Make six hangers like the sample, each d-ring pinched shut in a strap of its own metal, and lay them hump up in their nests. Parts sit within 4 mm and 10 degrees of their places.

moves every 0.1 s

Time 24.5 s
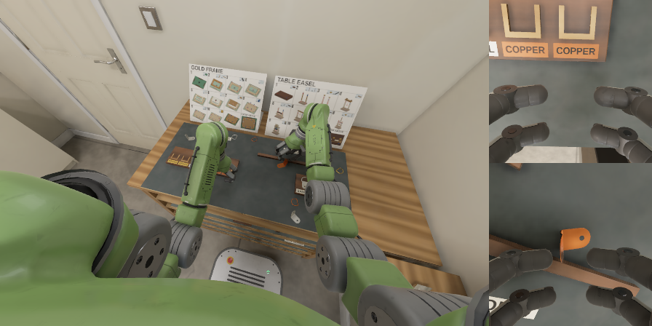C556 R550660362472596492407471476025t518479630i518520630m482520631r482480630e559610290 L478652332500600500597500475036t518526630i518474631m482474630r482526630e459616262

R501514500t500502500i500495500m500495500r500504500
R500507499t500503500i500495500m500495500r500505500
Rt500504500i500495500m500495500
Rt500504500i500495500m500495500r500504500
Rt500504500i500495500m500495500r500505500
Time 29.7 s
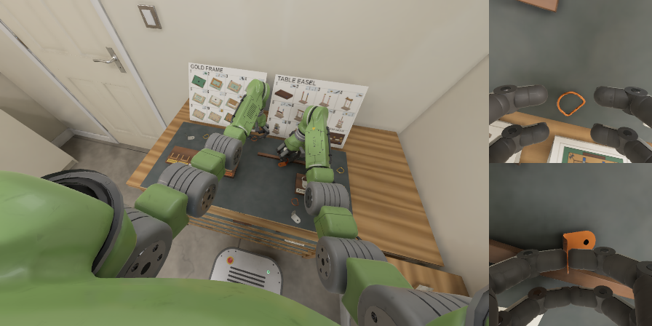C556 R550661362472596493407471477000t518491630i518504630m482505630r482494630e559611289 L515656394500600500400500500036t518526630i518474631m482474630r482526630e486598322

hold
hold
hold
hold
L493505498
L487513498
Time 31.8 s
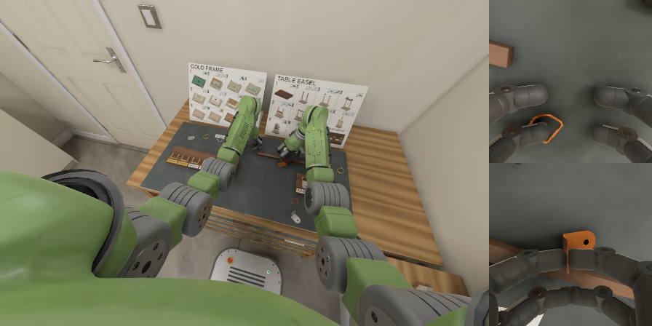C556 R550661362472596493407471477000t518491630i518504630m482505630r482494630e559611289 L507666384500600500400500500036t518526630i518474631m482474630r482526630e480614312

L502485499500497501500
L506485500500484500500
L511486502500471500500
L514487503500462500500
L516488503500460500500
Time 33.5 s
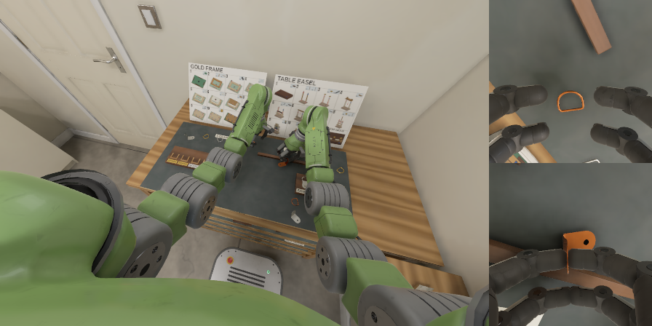C556 R550661362472596493407471477000t518491630i518504630m482505630r482494630e559611289 L516656386500600500429500430036t518526630i518474631m482474630r482526630e485607316

hold
L501507499500495500500
L501515499500489500500
L501521499500487500500
L501521499500488500500
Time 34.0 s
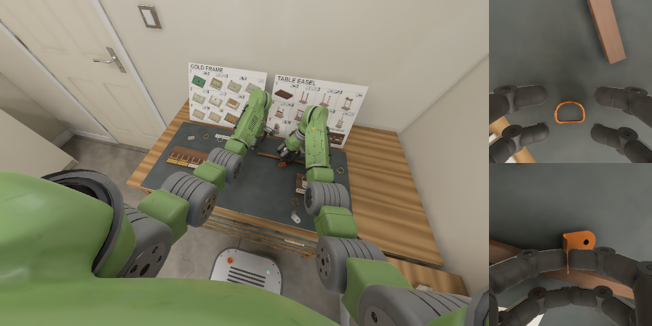C556 R550661362472596493407471477000t518491630i518504630m482505630r482494630e559611289 L517663387500600500439499420036t518526630i518474631m482474630r482526630e486608316

L501517499
L500511499t500498500i500503500m500503500r500497500
L499506499t500495500i500505500m500505500r500495500
L499502499i500505500
Li500505500m500505500r500495500
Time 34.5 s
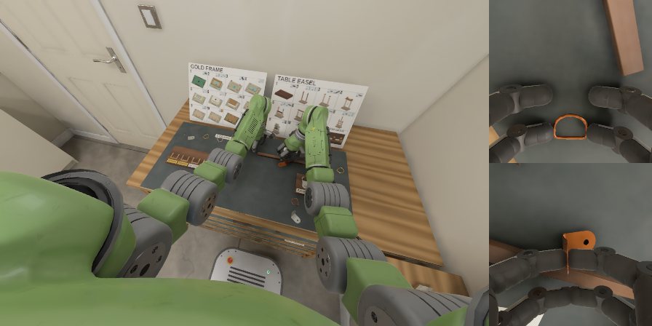C556 R550661362472596493407471477000t518491630i518504630m482505630r482494630e559611289 L517667387500600500443500418027t518521630i518478630m482478630r482522630e486608316

Lt500498500i500505500m500505500r500495500
Lt500498500i500505500m500502500r500498500
L500499498500499500500t500497500i500503500m500500499r500500499
L500498498t500497500m500500499r500500499
Lt500500499i500502498m500504498r500496498
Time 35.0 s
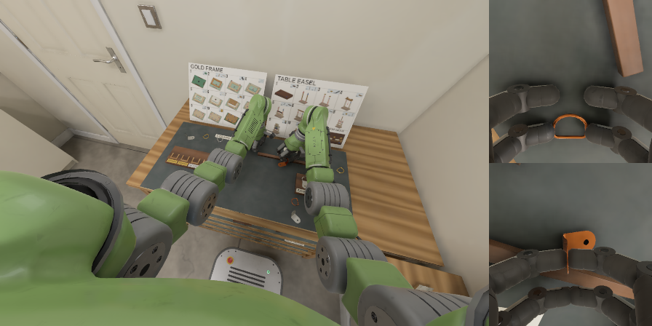C556 R550661362472596493407471477000t518491630i518504630m482505630r482494630e559611289 L517667387500600500443499418018t518518630i518483630m482479630r482521630e486608316

L499497499t500499498i500505497m500508497r500492497
L499496498t500497498i500508496m500511496r500489496
hold
Lt500498499
Lm500511495r500489495
hold
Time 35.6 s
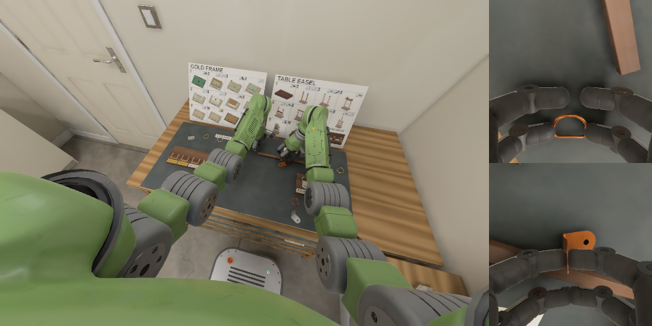C556 R550661362472596493407471477000t518491630i518504630m482505630r482494630e559611289 L517666387500600500443500418008t518515628i518491626m482479631r482521631e486608316

hold
Li500499500e500494503
Lt500501501i500499501m500510496r500490496
hold
Li500499501m500509496r500491496
L499499499t500501500i500499501
Lm500508496
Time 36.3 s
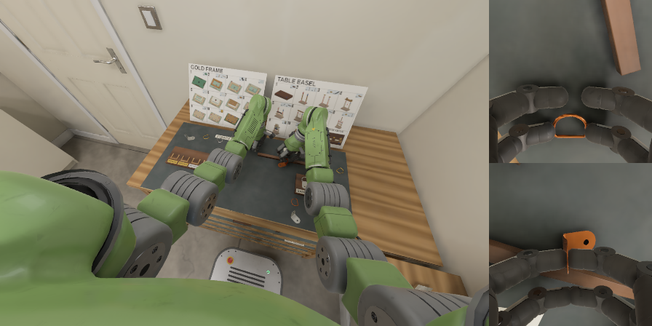C556 R550662362472596493407471477000t518491630i518504630m482505630r482494630e559611289 L517667387500600500443499418011t518516628i518490628m482479631r482521631e486608316

Lt500501500i500499500r500492496
Li500499500
Lm500509496r500491496
Lt500499500i500501500m500510496r500490496
Li500502499m500510495r500490495
R500495499500499500500 L500495498500501500500
R500486499501496499500 L499486498500503500500
R498479497503488498500 L496478498500512500500i500499500m500510496
R495478494507474496500 L488475495500528500500r500490496
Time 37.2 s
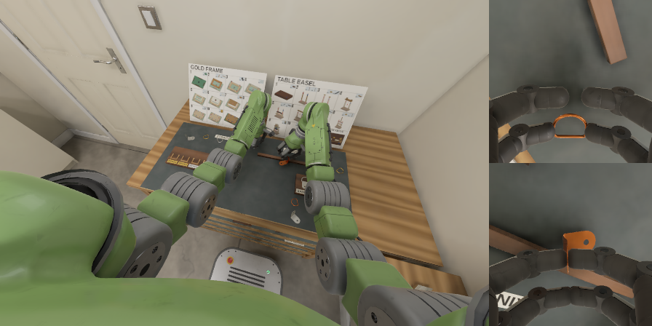C556 R549657361474596493410473465000t518491630i518504630m482505630r482494630e558609289 L516661386500600500434500425009t518516628i518490627m482479631r482521631e485608316

R491482492509463495500 L480478491500541500500m500509496r500491496
R488486489509457494500 L472486488500546500500
R485491487507456493500 L468493487499548500500t500501500
R484495485505456493500 L466497487499548500500
R484497485504455494500 L467498487499548500500
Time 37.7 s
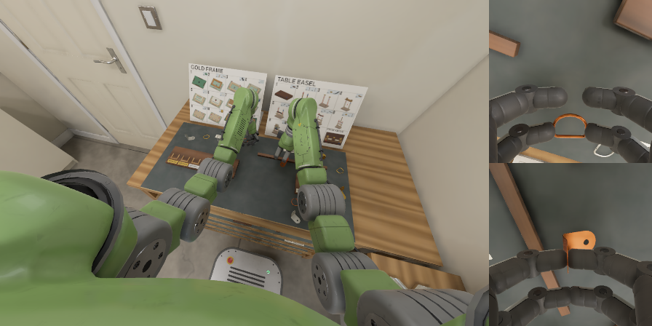C556 R544652356491599493458489410000t518491630i518504630m482505630r482494630e552605285 L502656381501600500400501497011t518516629i518490627m482479631r482521631e478614311

R484499485503455494500 L467498487500548501500
R484499484502455494500 L467497487500548501500t500499500m500510496r500490496
R484499484500456494500 L467498487500548501500i500501500
R484499484498456494500 L467498487500548501500
R484500485496456494500 L467498487500548501500
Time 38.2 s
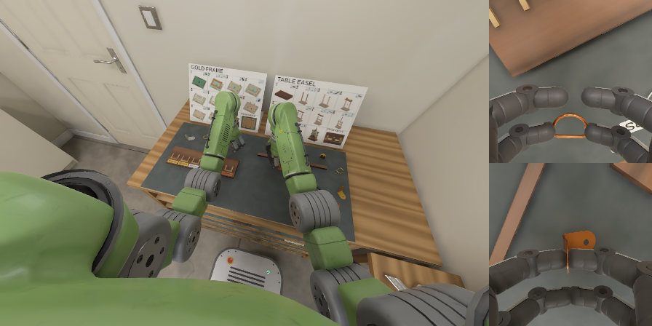C556 R536651349507599492534490406000t518491630i518504630m482505630r482494630e545602278 L485655375500600501431499573009t518516629i518490627m482479631r482521631e469617304

R484501485495455494500 L469497488499547501500i500500501m500509496
R484501485494456494500 L472498489499542501500t500501500i500499501r500491496
R485504486493456494500 L479498491500532500500
R487508487491457494500 L489499494500518500500i500499500m500508496r500492496
R489513489491462495500 Li500499500
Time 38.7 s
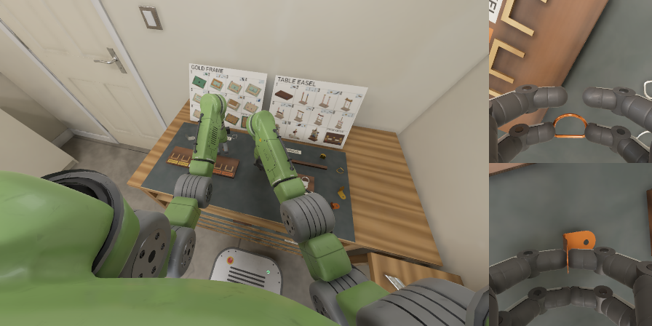C556 R529654342524597492587475458000t518491630i518504630m482505630r482494630e538598274 L474655371500600500480500598011t518516629i518490628m482479631r482521631e464615298

R493519492493474496500e493508497
R497521495497486498500t500503498i500495497m500494497r500506497 L501499500m500509496r500491496
R500518498t500501500i500499500m500499500r500501500 Li500501500
R501510499500499500500t500499500i500501500m500501500r500499500
R501506498t500498500i500501500m500501500r500499500 Li500501499r500490495
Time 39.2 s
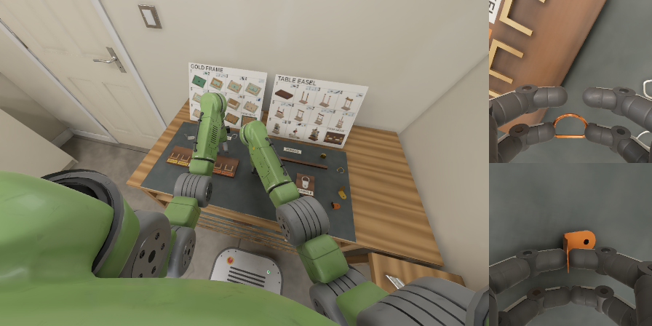C556 R527661341529595492593470477000t518490630i518505631m482506631r482493631e536601273 L474654372500600500480500598011t518516628i518490628m482479631r482521631e464614298

Rt500498499i500502499m500502499r500498499 Lt500499500
Rt500497499i500503499m500502499r500498499
Rt500493500i500510500m500509500r500492500
Rt500488501i500515501m500514500r500487501 Lr500491496
R500497499t500486501i500517501m500516500r500484501 Lt500501500
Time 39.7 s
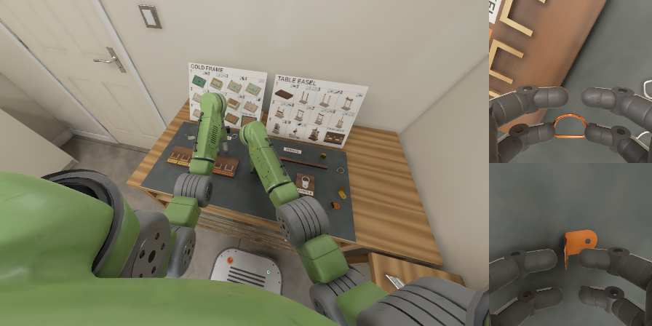C556 R527662341529595492593470476021t518480630i518517630m482517630r482483630e536601273 L474654372500600500479500598009t518516628i518490627m482479631r482521631e464614298

R499492500t500492500m500512500 Li500499501
R497486500t500497500 L504499497
R496482500 L511499493500503500500
R499482499501503501500 L520500488500506500500
R507487497504511502500 L529500484500508500500
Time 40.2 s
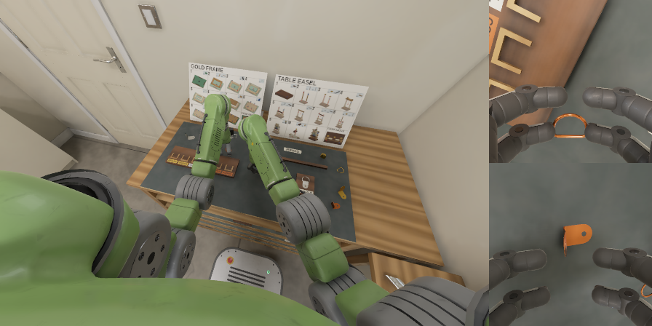C556 R526655341528596493592472473035t518474630i518526631m482526631r482474631e536598273 L480654369500600500485500599011t518517629i518490628m482479631r482521631e465615297

R517492495507521503500 L536501480500510500500e512498487
R527496494509530504500 L544501477500512500500e514497486
R532498494510537504500t500506500i500495500m500496500r500505500 L548501474500513500500e515498485
R535501494510541505500t500511500i500490500m500490500r500510500 L550502473500513500500
R535501495509542506500t500512500i500488500m500488500r500512500 L548501474500513500500
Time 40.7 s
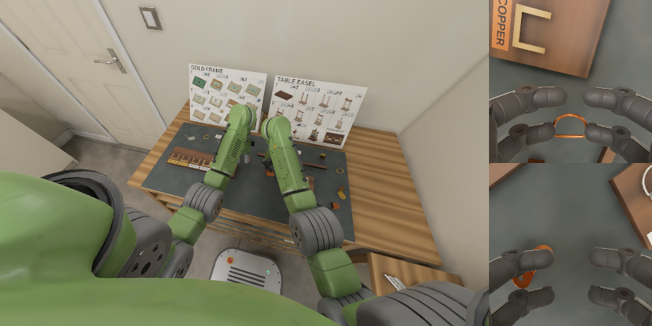C556 R540655339516599496561487422021t518482630i518520631m482520631r482480631e544604267 L502656357499600500506500600011t518517629i518490628m482479631r482521631e472616289

R535503495508542506500t500506500i500496500m500492500r500508500 L543501476500512499500
R535504496507543506500t500497499i500497498m500498498r500503498 L537501479500511499500
R535503496506543506500t500494500i500499500m500499500r500501500 L531501483500509499500
R533503495504540506500t500501500i500496500m500497500r500503500 L525501486500507500500
R528503495503535505500t500504501 L518501490500505500500
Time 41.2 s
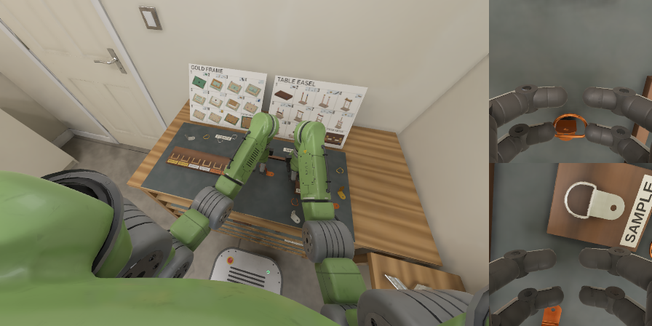C556 R557657337503600499493499400014t518483630i518514630m482514630r482487631e553612263 L519657348499600501523499597011t518517628i518490628m482479631r482521631e478616286

R522502497502526504500t500506500 L512501493
R511500498501514502500t500501499i500498499m500498499r500503499 L505501496500502499500
Rt500501500i500499500m500499500r500501500 L501500498
Ri500498499m500498499r500502499
Rt500503499i500495498m500495498r500505498
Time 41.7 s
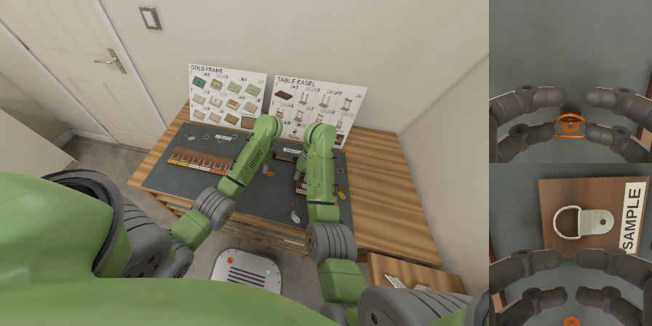C556 R561657337500600500475500403008t518487630i518511630m482511630r482490630e555614262 L522658347500600501525499597011t518517628i518490628m482479631r482521631e480617285

Rt500501501i500500501m500500501r500499501
Rt500501500i500502501r500498501
L498500499500499500500
L497501500500498500500
Rm500501500r500499500 L498505500500498500500
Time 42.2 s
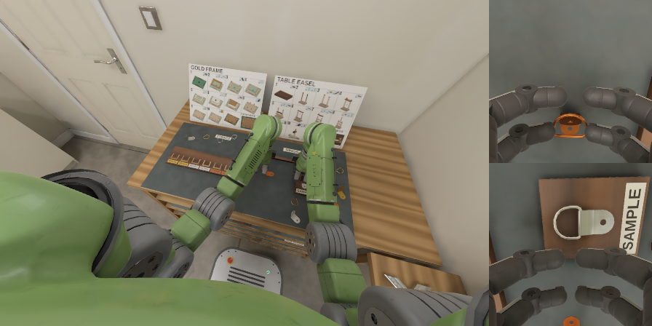C556 R561657337500600500475500403007t518488630i518512630m482511631r482489631e555614262 L521658347500600501523499597011t518517629i518490628m482479631r482521631e479617285

L499509499
L501512499
L501512499
L502511499
L502510498
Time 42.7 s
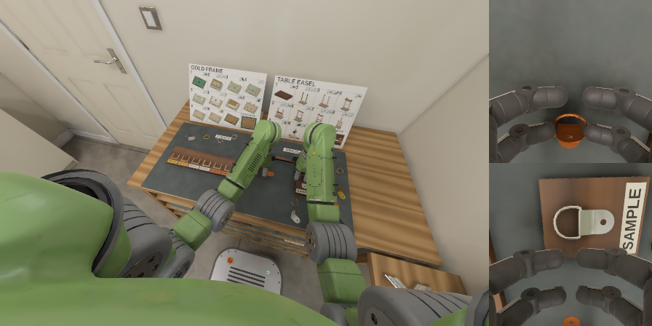C556 R561657337500600500475500403007t518488630i518512630m482512631r482488630e555614262 L521664347500600500523500597011t518517628i518490628m482479631r482521631e479620285

L501509498
L500507499
L499505500t500501500i500497500m500506496r500493496
L499503499t500506501i500490502m500500498r500500498
Lt500510502i500485502m500495499r500505499
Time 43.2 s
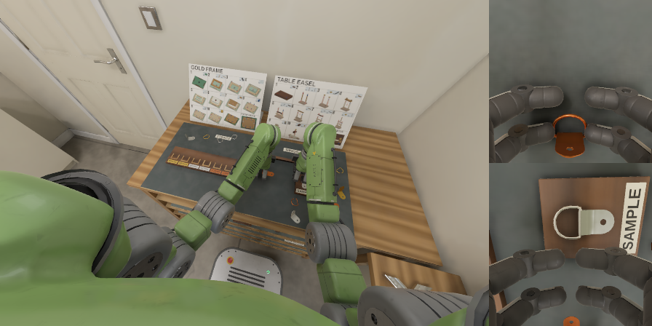C556 R561657337500600500475500403007t518488630i518512630m482512631r482488630e555614262 L522667347500600500523500597020t518520629i518484629m482479630r482521630e479622284

L499500499t500509502i500487502m500494500r500507500
Lm500494501
Li500496501
Lm500499500r500501500
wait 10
R499500500
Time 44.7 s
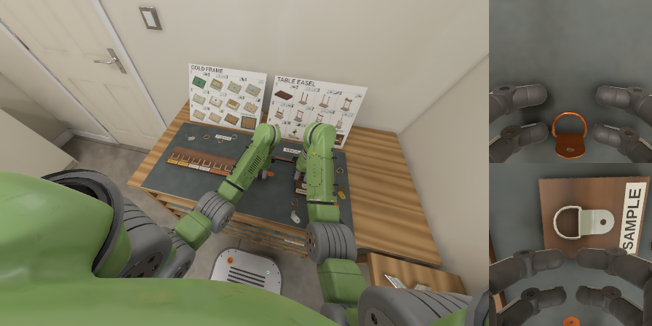C556 R561657337500600500475500403007t518488630i518512630m482512631r482488630e555614262 L522667347500600501523499597038t518527631i518473631m482473630r482527630e479622284

R492501501 L500497499
R483503504500500499500 L499495499
R473506506499499497500 L498491499499500497500
R467508508499499497500 L496488500498500492500
R465508508499499497500 L492490502495500480500
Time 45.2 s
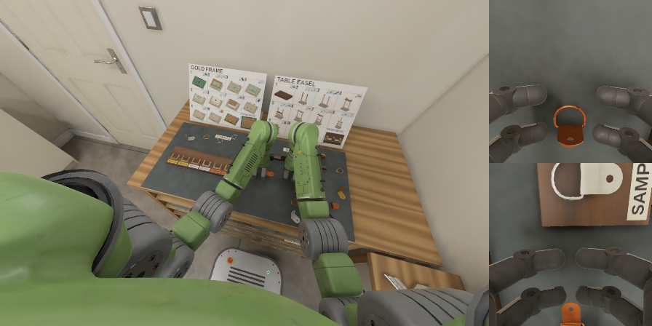C556 R550660340503600499476500403007t518488630i518512630m482512631r482488630e551615265 L521664347508600499523499597038t518527631i518473631m482473630r482527630e477622284

R468507507500500497500 L487496503491501469500
R474505506500500498500 L488499502493500473500
R481504504500500499500 L494498501497500486500
R490502502
hold
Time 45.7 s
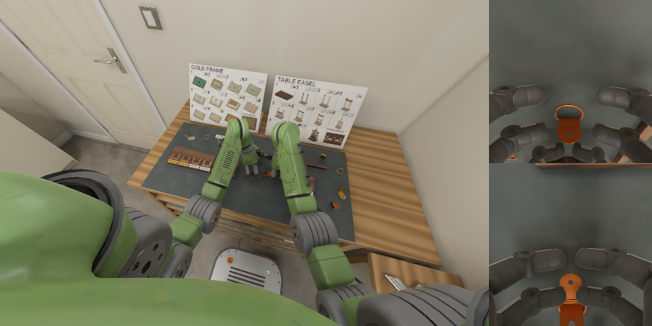C556 R540662342507600498476500403007t518488630i518512630m482512631r482488630e547615268 L519663348537593491524500597038t518527631i518473631m482473630r482527630e470626284

hold
hold
R495503500 L500500499t500497500i500502500m500502500r500499500
R491507502500500499500 L501501499t500494500i500505500m500505500r500495500
R490509502 L501501498
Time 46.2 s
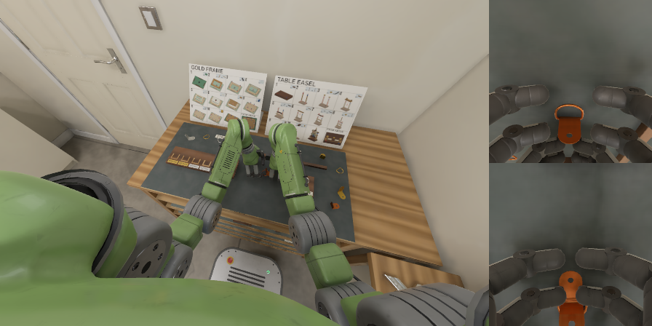C556 R538664343507600498476500403007t518488630i518512630m482512631r482488630e546616269 L519663348536593491524500597031t518523631i518476631m482476630r482525630e469626284

R492507501 L502502498i500505500m500505500r500495500
R494507500 Lt500498500i500505500m500505500r500495500
R496506499 L502502498i500505500m500505500r500495500
R498507498 L502501499t500498500i500505500m500505500r500495500
R499507497 L502501499t500497500i500505500m500505500r500495500
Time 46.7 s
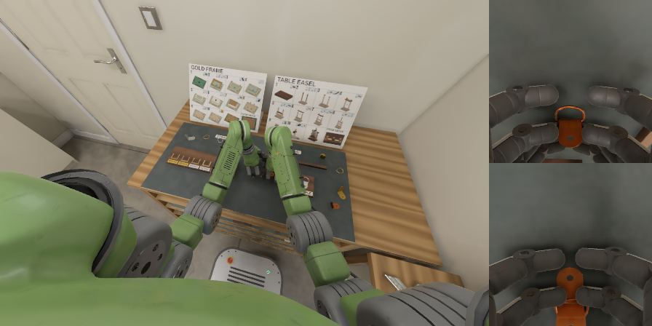C556 R536668343507600498476500403007t518488630i518512630m482511630r482489630e545618269 L520664347536593491524500597021t518520631i518483631m482483630r482517630e470627284

R500508496 L502500499t500496500i500505500m500505500r500495500
R500510496 L502500499t500496500i500505500m500505500r500495500
R500510496r500499502 L504499499t500496500i500505500m500505500r500495500
Rm500502503 L507499498t500496500i500504500m500504500r500496500
R500509497m500503504r500498504 L509499498t500496500r500497500
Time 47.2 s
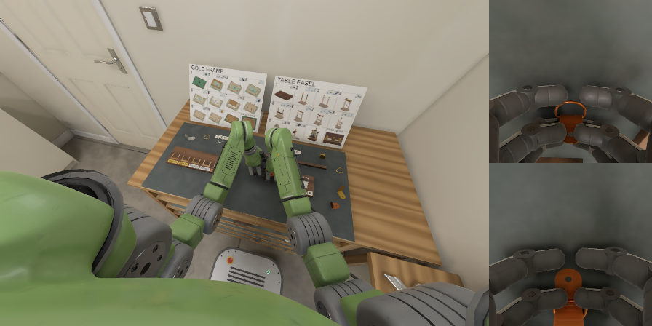C556 R536669344506600500476501403007t518488630i518512630m482510628r482490628e545619269 L522665347536593491523500597008t518514631i518490631m482489630r482511630e470627285

R499509497 L511499497t500496500
R498508497m500504505r500497505 L513498496t500499499i500502499m500502499r500498499
R498508497m500505506r500495506 L514498495t500498498i500505498m500506498r500494498
R497509497 L514498496t500496497i500508496m500509496r500491496
R496509497m500506507r500494506 L513498496t500495497i500508495m500510495r500491495
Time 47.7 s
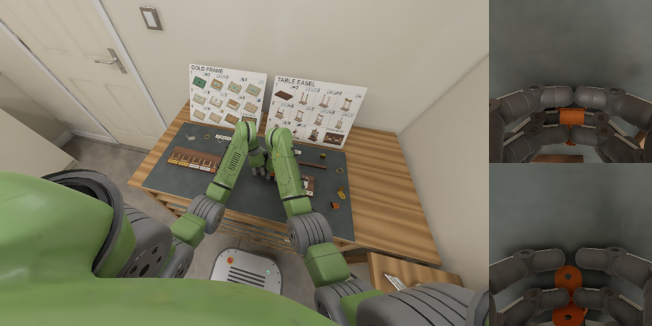C556 R536668344506600500476501403007t518488630i518512630m482509628r482491628e545619270 L526664347536593491523500597000t518509629i518496628m482493628r482506628e472627285

Rr500493506 Li500505497m500508497r500494497
R496508497m500507507r500493507 Lt500501502i500495503m500497503r500504503
R499506497m500508507r500492507 L501497499r500505504
R502502498m500509507 L495496501m500496504r500506504
R505498498m500509507r500491506 L492493502m500496503r500505503
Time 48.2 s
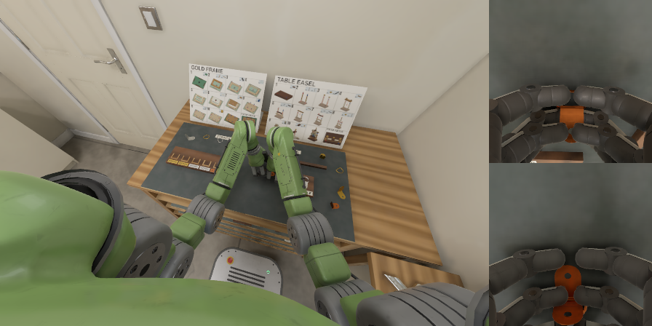C556 R536668344505600499476500403007t518489630i518512630m482511632r482489632e546618269 L524663347537592491524500597002t518510630i518492631m482490631r482510631e471627285

R507494498m500509505 L492490501500500502500t500502500i500496500m500496501r500505501
R511490497499500499500m500507504 L497487499502500507500m500498499r500502499
R516486495500500500500m500504501r500498500 L503486498503500512500r500500499
R524483493501500502500m500496496r500504496 L509487496504500514500
R532483491501500502500m500494495r500506495 L512491496503500513500
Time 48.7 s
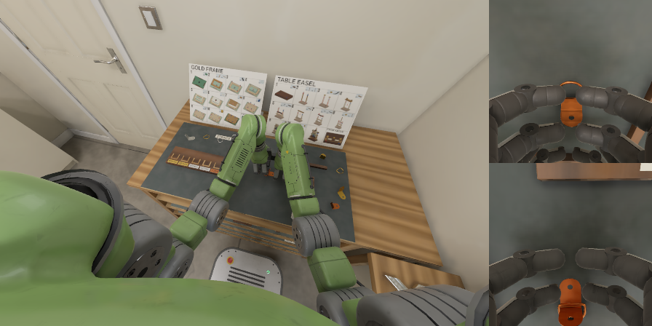C556 R544661342504600499476500403008t518488630i518512630m482516634r482484633e548616267 L525658346522597495524500597008t518511630i518488631m482488631r482512631e475622285

R537485490500500503500m500494496 L508495497502500509500
R537490490500500503500 L503498499
R532494491500500502500
R524496493500500501500
R514497496
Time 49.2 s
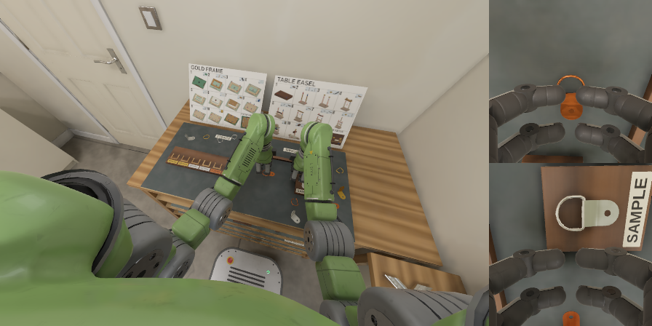C556 R560657338500600500476500403008t518488630i518512630m482512631r482488631e555615263 L526657346517599496523500597008t518511630i518488631m482488631r482512631e477620286

hold
hold
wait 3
R499499499 L500500499
hold
L500500499
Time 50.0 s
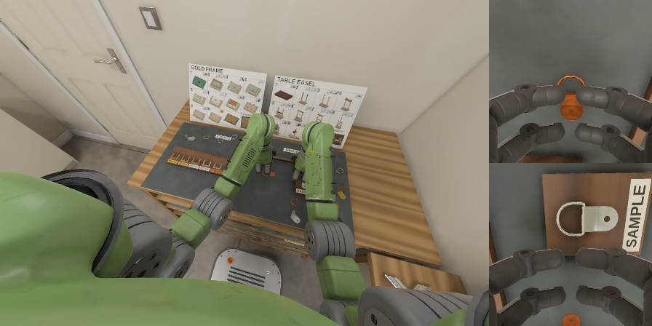C556 R561657338500600500476500403008t518488630i518512630m482512631r482488630e555614263 L526657346517599496523500597008t518511630i518488631m482488631r482512631e477620286

hold
hold
R507499498 L500507499
R514498497 L500513499
R518498496501499501500 L500515498
R516498496 L500512497
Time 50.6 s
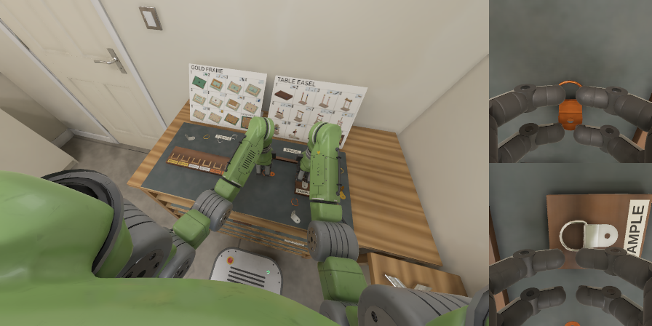C556 R566657337500600500477500403008t518488630i518512630m482512631r482488630e557614263 L526661346517598496524500597008t518511630i518488631m482487630r482511628e477622286

R510499497500500500500 L502512495500500502500
L504512495501500505500
L507512495501500507500r500502505
L508512495501500508500r500502506
L508512495501500509500m500501503r500503507
